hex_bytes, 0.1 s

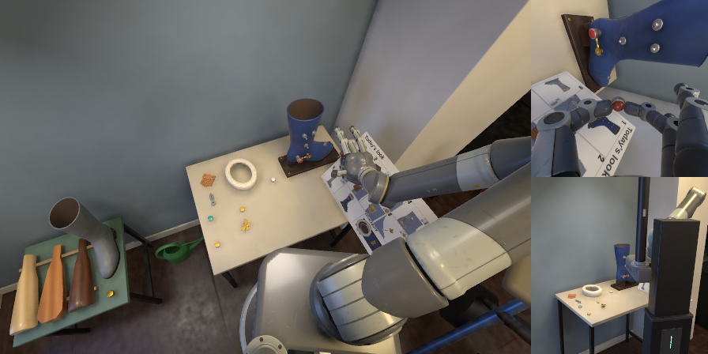R 298 741 548, -13 53 84, -5 -85 52, 16, tips 0 -23 159, 30 99 175, 0 17 161, -30 95 176. Base. Head 5 59. Camera 1004, 0 86 52, 100 0 0

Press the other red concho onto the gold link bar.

84376487777181688BFDB800800800800800800800800800800800800800800800800800
